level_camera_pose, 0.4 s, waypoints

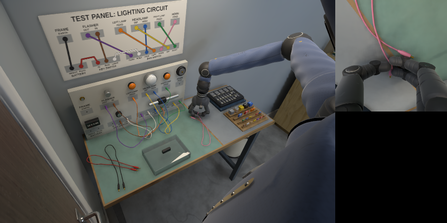R 233 907 951, 0 100 0, -99 0 17, 0, tips 0 -11 157, 15 4 159, -15 11 159. Base. Camera 912, 2 68 74, 100 -3 0
R558727488500600500401500517000t500500500i500500500m500500500 B500500500

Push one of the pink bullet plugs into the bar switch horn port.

R553714478490599511400490502000t500513493i500489494m500488495
